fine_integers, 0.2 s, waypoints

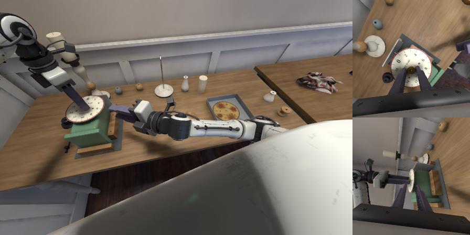R 477 77 187, 69 69 -21, -15 -15 -98, 30. L 583 208 171, 0 0 -100, -85 -53 0, 35. Base. Head -22 54. Camera 138 -27 532, 54 -22 -81, -37 -93 0
47663,7659,18744,-16782,6986,-5658,2993,58296,20795,17131,-27479,15205,42,3451,0,0,0,-3833,9438

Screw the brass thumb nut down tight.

47661,7661,18744,-16782,6986,-5657,2993,58306,20789,17152,-27472,15217,38,0,0,1,1,-3827,9428
